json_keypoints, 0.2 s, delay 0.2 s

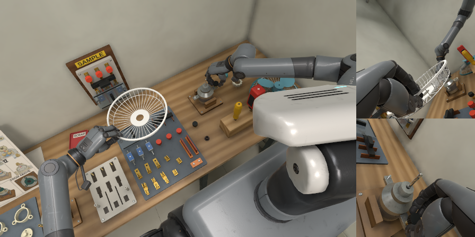R 575 -279 99, -1 -1 -100, 83 56 -1, 22, tips 17 26 124, 25 61 123, 6 67 125, -13 41 66. L 490 211 230, 24 -64 -73, -25 68 -69, 0, tips 17 -42 123, 24 -54 124, 6 -51 124, -14 -43 57. Base. Camera 58 140 928, 47 -18 -87, -50 -86 -9
{"right": {"points": [576.3, -278.1, 219.4, 558.0, -290.7, 99.7, 592.4, -267.5, 99.2], "thumb": [16.5, 25.6, 123.6], "index": [24.8, 60.8, 123.2], "middle": [5.6, 66.5, 124.7], "ring": [-13.2, 40.7, 66.4]}, "left": {"points": [461.6, 288.7, 317.1, 488.0, 218.3, 223.0, 492.9, 204.6, 236.8], "thumb": [17.1, -42.3, 122.7], "index": [24.1, -53.6, 123.8], "middle": [5.6, -51.1, 124.4], "ring": [-13.6, -43.1, 56.6]}, "base": [0.0, 0.0, 0.000]}

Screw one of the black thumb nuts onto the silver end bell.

{"right": {"points": [576.1, -280.8, 220.8, 566.3, -299.8, 101.0, 583.9, -263.3, 100.7], "thumb": [17.1, 27.2, 123.5], "index": [24.8, 62.2, 123.4], "middle": [5.6, 66.6, 124.3], "ring": [-13.2, 40.7, 65.6]}, "left": {"points": [461.2, 286.7, 316.8, 487.6, 216.3, 222.8, 492.7, 202.3, 236.9], "thumb": [26.5, -88.3, 90.7], "index": [21.1, -21.8, 102.0], "middle": [6.6, -24.0, 104.4], "ring": [-13.5, -43.2, 56.7]}, "base": [0.0, 0.0, 0.001]}
